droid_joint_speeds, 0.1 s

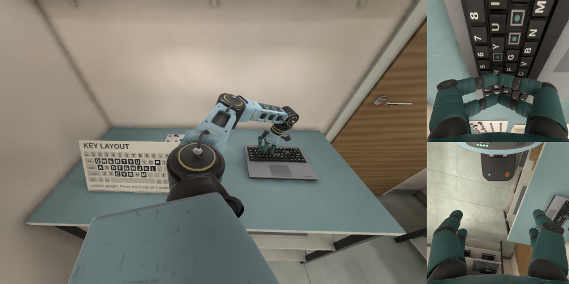R joints 144 19 -89 95 144 -101 -8, 285 -6 1236, 0 0 -100, 0 100 0, 112, tips 19 -66 131, 19 66 131, -19 66 131, -19 -66 131. L joints 82 66 -101 62 -90 87 -108, 436 542 830, -27 7 -96, -26 -97 0, 0, tips 19 7 109, 19 -7 110, -19 -6 110, -19 7 110. Torso joints 668. Base. Head 77 42. Camera 71 84 1374, 16 72 -68, 98 -22 0

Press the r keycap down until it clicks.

[0.00, 0.00, 0.00, 0.00, 0.00, 0.00, 0.00, 0.00, 0.000, 0.000, 0.000, 0.000, 0.000, 0.000, 0.000, 0.000, 0.000, 0.000, 0.000, 0.000, -0.04, -0.01, -0.01, -0.02, 0.01, -0.04, -0.01, 1.00, 0.000, 0.000, -0.014, 0.000, 0.006, -0.012, 0.000, 0.021, -0.015, 0.000, -0.019, -0.015, 0.000, 0.000, 0.000, 0.00, 0.00, 0.00]
